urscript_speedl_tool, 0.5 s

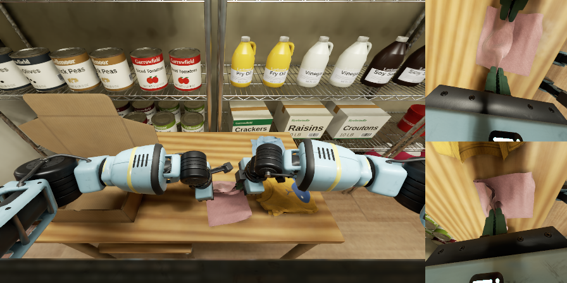R 98 536 320, -24 95 21, 10 23 -97, 2. L -9 539 307, 19 95 25, 9 24 -97, 4. Base. Head 0 44. Camera 1439, 0 69 72, 100 0 0

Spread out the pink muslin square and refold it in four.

speedl(in_tool([0.012, 0.063, 0.037, -0.27, -0.02, 0.03]), a=5) # right
rq_move(255) # right
speedl(in_tool([-0.006, 0.068, 0.038, -0.26, -0.02, -0.10]), a=5) # left
rq_move(255) # left
set_base([0.000, 0.000, 0.000])
set_head([0.00, 0.00])
